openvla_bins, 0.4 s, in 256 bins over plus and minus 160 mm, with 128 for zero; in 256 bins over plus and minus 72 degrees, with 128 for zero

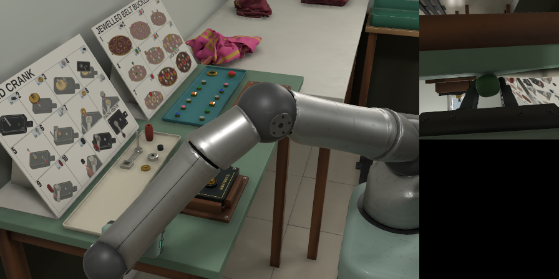R -127 178 1078, 20 -11 97, -98 -10 19, 32. Camera 729, -1 -86 -52

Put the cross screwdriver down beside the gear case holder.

128 128 128 128 128 128 117
